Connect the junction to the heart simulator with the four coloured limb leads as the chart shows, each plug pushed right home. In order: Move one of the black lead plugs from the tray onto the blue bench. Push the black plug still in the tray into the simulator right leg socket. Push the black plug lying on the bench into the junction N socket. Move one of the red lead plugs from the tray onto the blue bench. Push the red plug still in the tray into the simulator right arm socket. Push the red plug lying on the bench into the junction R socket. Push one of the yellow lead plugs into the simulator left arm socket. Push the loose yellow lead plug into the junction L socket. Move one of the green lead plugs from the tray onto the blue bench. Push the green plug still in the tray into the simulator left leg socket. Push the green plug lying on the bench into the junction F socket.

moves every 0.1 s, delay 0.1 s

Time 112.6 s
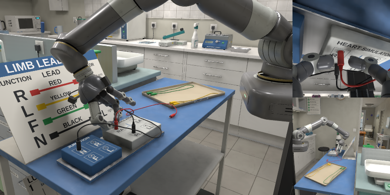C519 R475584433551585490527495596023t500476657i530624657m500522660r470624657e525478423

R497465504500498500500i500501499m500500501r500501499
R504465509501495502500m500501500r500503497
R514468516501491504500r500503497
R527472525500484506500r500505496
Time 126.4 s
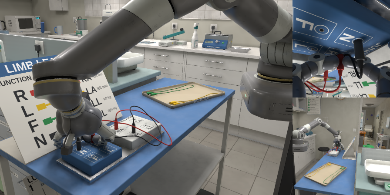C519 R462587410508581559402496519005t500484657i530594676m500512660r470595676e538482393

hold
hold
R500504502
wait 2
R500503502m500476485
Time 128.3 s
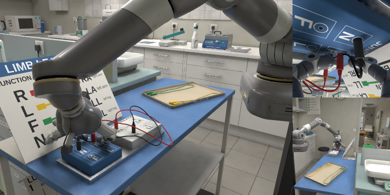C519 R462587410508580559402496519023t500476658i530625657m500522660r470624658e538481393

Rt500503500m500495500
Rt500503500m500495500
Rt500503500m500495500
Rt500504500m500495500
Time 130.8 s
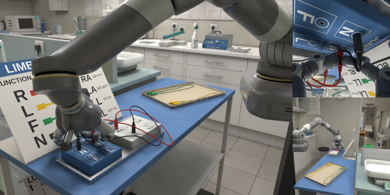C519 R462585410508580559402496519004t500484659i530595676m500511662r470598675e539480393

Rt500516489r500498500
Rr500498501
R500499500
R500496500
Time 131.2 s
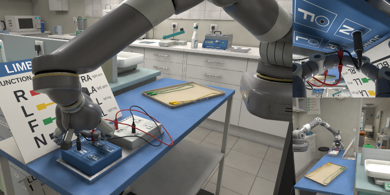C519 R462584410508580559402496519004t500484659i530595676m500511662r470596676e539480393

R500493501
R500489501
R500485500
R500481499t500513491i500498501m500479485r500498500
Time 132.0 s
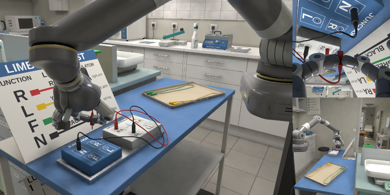C519 R462570410508581559402496519004t500484659i530592677m500511662r470593677e542473395

R500486500501500500500r500501499
R500493500
Rr500501499
hold
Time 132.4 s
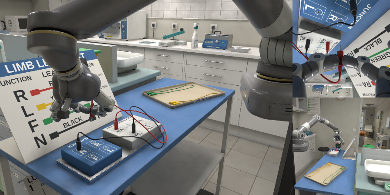C519 R462565410508580559402496519004t500484659i530594676m500511662r470593677e544471395

hold
R499507502503499499500
R498515503506499498500
R498522503508499498500t500509494i500501500m500485491
R497524504508498498500m500487492
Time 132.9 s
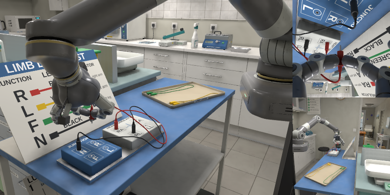C519 R461568411509577563402497518004t500484659i530594676m500511662r470594676e542475394

R499522504506499498500
R499518502t500508495
R501514499501500500500
R502510496
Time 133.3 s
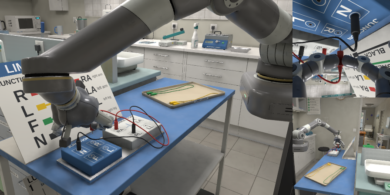C519 R461578412510571569401498516004t500484659i530595676m500511662r470594676e539485390

R502506494
R502502494
R502500496
hold
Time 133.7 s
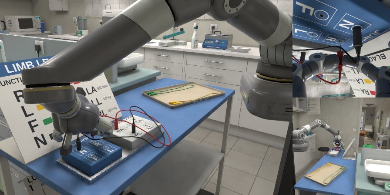C519 R462581410510571570401497516004t500484659i530595676m500511662r470594676e539487389

hold
hold
R500501500
R500503500
R500505500
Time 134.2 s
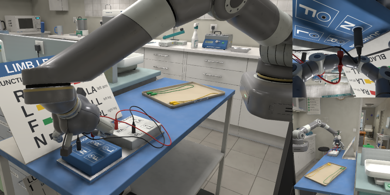C519 R462581409509571570401497516004t500484659i530595676m500511662r470594676e539487389

R500505500
R500505500
R500505500
Rt500510494m500485491
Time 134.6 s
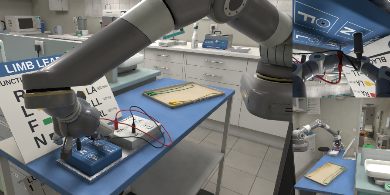C519 R462583409509571570401497516004t500484659i530595676m500511662r470594676e538488388

Rt500511493m500483489r500501500
Rt500512492m500480487
Rt500514491m500478485
R501502500t500516490m500475483
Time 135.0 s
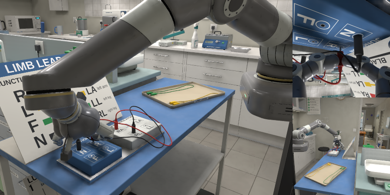C519 R462583409509571570401497516004t500484659i530595676m500511662r470595676e538488388

R501504500t500517489m500474482
R500507500
R500509501
R500509501
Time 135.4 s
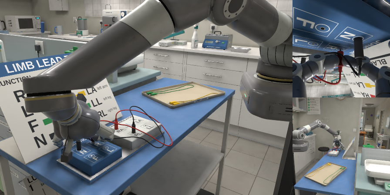C519 R462584409509571570401497516004t500484659i530595676m500511662r470595676e538489388

R500510500
R501511500
R501508501
hold
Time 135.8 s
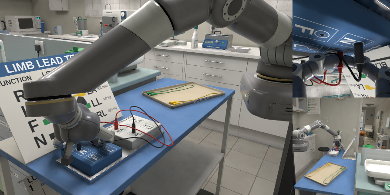C519 R462586409509571570401497516004t500484659i530595676m500511662r470595676e538490388

hold
R500503501t500514491i500503499m500477484r500502499
R500500501t500505495i500514492m500490491r500514492
Rt500494500i500517491m500505497r500517491
Rt500491499i500520487m500511498r500521487
R501499500t500490500i500517488m500513500r500518487
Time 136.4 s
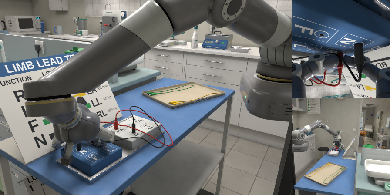C519 R462587409509571570401497516005t500483658i530606670m500511660r470606670e538490388

Rt500492499i500512490m500509501r500512490
Rt500495500i500507494m500503501r500507494
Rt500497500
Ri500504496
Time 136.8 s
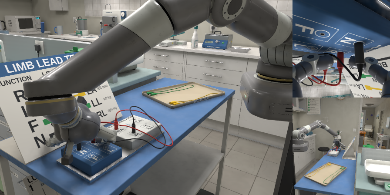C519 R462586409509571570401497516026t500474657i530622660m500523660r470624658e538490388

hold
R500498500t500495501m500504500
R500492499t500486501i500504496m500513501
R500483498t500480510i500503497m500520514
R500473497t500480517m500518516
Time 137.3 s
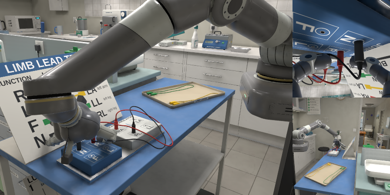C519 R462585409509571570401497516036t500469658i530622660m500527661r470625657e538489388

R500466498t500489514
R506467508499502501500t500497508
R513471521497504501500t500499503
R520475536495506502500t500502500i500503497
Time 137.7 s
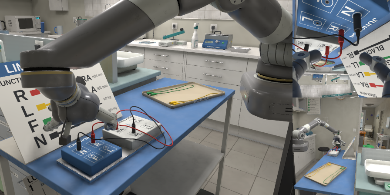C519 R463572410509572569401497517073t500450675i530621660m500546676r470625657e542480390

R525478547493508502500
R528482552492510503500
R529486554492510503500i500503497
R530491554492510504500
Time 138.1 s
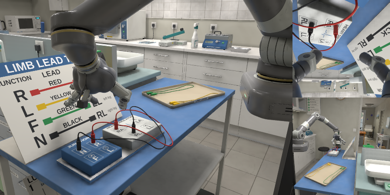C519 R473562428514579560404495528071t500451675i530620661m500546677r470625657e549460401

R530495555492511505500e518469531
R530500555492512505500i500503497
R530503554492512505500
R530505555492512506500i500503497
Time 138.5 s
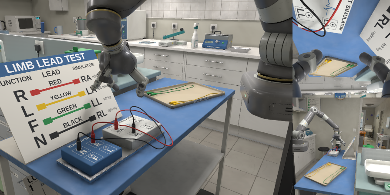C519 R486560452517587547411493544070t500452675i530619662m500546677r470625657e557446416

R530507555492512507500i500507494
R530509554492512508500
R530509554492512508500i500508493
R531509554493512508500i500503497
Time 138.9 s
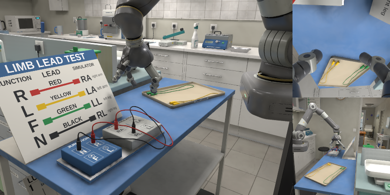C519 R499564476515593533421491561070t500452675i530622660m500545677r470625657e563438431

R531510554494512509500
R530511554494512509500
R530511554494511509500
R530512553495511509500e502500528
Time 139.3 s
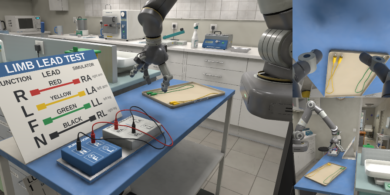C519 R513569500507598521435489575070t500452675i530625657m500545677r470625657e567434444

R530514552496511509500e496504524
R526518545497510508500e493507527
R521520537498508507500e494507530
R513519523499505505500
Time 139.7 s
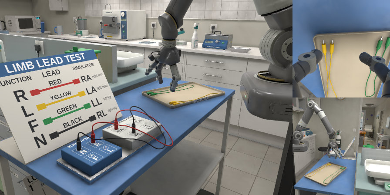C519 R525576522498599513450487586070t500452675i530625657m500545677r470625657e566436457

R506516510
R501510502500501501500
hold
hold
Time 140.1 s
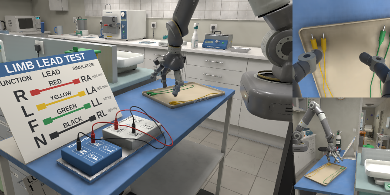C519 R529582529494599512455487588070t500452675i530625657m500545677r470625657e563438465

hold
hold
R500500499500495499500
R501500499500489499500
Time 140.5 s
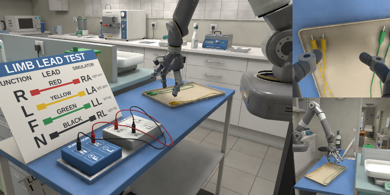C519 R529582529494599512455486588070t500452675i530625657m500545677r470625657e563438465

R502500499500482498500
R504500499499475497500
R505500498499468497500
R505500498499462496500
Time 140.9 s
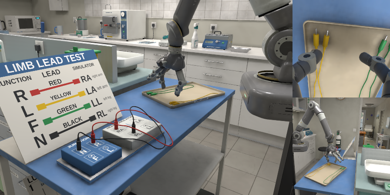C519 R530583528494599510433489573070t500452675i530625657m500545677r470625657e566437467

R505500497499460496500
R505500497499459496500
R506500498499459496500
R505500498499459495500
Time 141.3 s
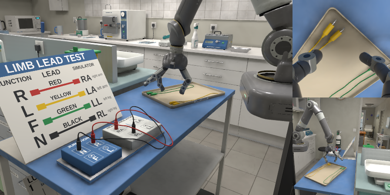C519 R532583527495600506402494521070t500452675i530625657m500545677r470625657e571436473

R505501497499460495500
R505501497499461496500
R505500498499466496500
R504500498499472497500
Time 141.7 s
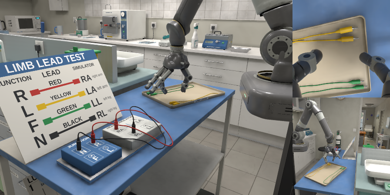C519 R534583526500600503409501459070t500452675i530625657m500545677r470625657e574436476

R502501498499480498500
R501500499500488498500
R501500500500495499500
hold
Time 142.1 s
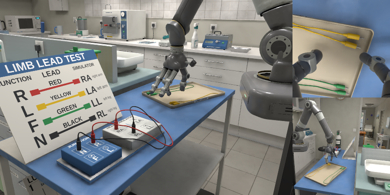C519 R535583525503600502427503432070t500452675i530625657m500545677r470625657e575436478

R500500500500500500500
hold
R500501500
R500506500
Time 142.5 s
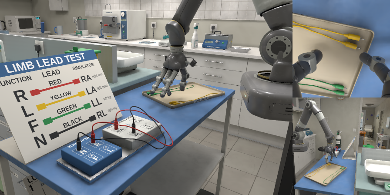C519 R535583525503600502428504431070t500452675i530625657m500545677r470625657e575437478

R500512501
R500515501
R500515501
R500513500
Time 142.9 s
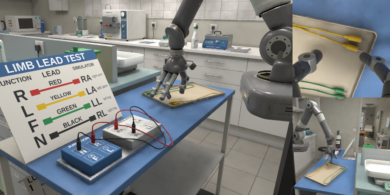C519 R535588525503600502428504431070t500452675i530625657m500545677r470625657e572439480

R501511500
R505506504
R510502510
R514500513e504500504
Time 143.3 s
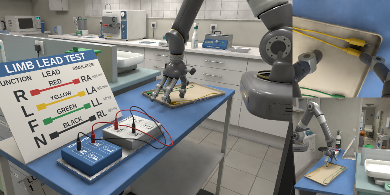C519 R536592526503600502428504431071t500452675i530625657m500546677r470625657e570441483

R516500515
R516500515
R516500515
R516500515
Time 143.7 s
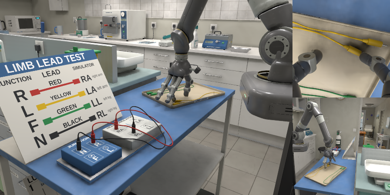C519 R543592532503600502428503431071t500452675i530625657m500546677r470625657e573441486

R516500515
R516500516
R516500516
R514501513
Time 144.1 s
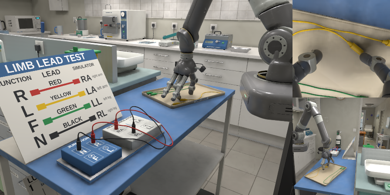C519 R550592539502600502428503431071t500452675i530625657m500546677r470625657e576441490

R512500510
R507496506
R501492501m500499500
R498490499
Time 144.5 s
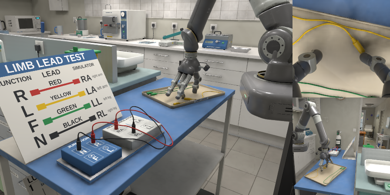C519 R555591544502600502428503431071t500452675i530625657m500546677r470625657e579441492

R499491498
R499495500
hold
hold
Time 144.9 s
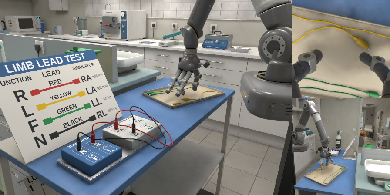C519 R554588544503600502428503431071t500452675i530625657m500546677r470625657e580440489

hold
hold
hold
hold
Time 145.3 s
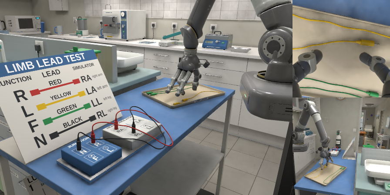C519 R554588544503600502428504431071t500452675i530625657m500546677r470625657e580440489

hold
hold
hold
R500500499500503500500t500506492m500491487
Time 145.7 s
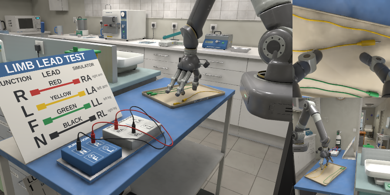C519 R554588544503600502428503431071t500452675i530625657m500546677r470625657e580440489

R500500499500506500500t500511486m500488483
R499501499500511501500t500511484m500489486
R498502499500515501500t500509489m500490494
R498502498500519500500m500490499
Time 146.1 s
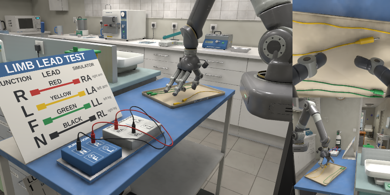C519 R554588543502600502419503441046t500463661i530625657m500532661r470625657e579440489

R497502497500523501500t500503498m500495500
R497502496500527501500t500503500m500495500
R497502496500529501500t500505502m500496500
R497503497500530501500t500507501
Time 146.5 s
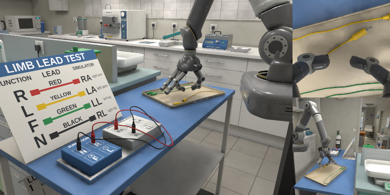C519 R553589542502600501403502475032t500469657i530625657m500524660r470625657e576440488

R497503497500530501500
R497503496500530501500t500504500
R496502496500530501500t500499500m500499499
R497502497500528501500t500501499i500497503m500495498r500498502
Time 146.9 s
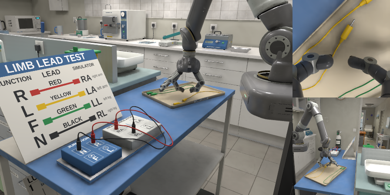C519 R551591540501600501402500522024t500475658i530625657m500522660r470625657e572441486

R497502498500525501500t500499500i500500501m500499500r500499500
R498502498500520501500t500503499i500497502m500496499r500498502e490502494
R498501498500516501500t500502500i500501499m500503501r500501499
R498501498500511500500i500503497r500504496
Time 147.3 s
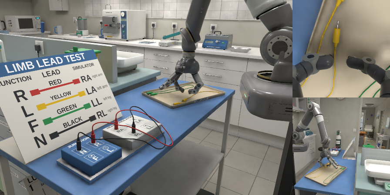C519 R550591539499600501416499555020t500475657i530621660m500518659r470621660e568442484

R499501499500507500500t500501501i500505496m500503501r500503497
R500500500500504500500i500504496r500503497
Ri500502498
R500500500r500504496
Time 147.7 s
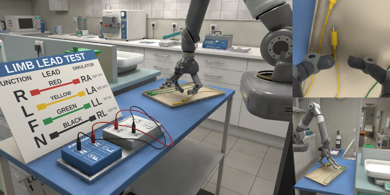C519 R550592539499600501423499563022t500476658i530624657m500521660r470622659e566443483

hold
R500499500t500496500m500504500
R500493499t500488500m500513500
R500488499500499500500t500484507m500520512r500503497
R500487499500497500500t500481515m500520516
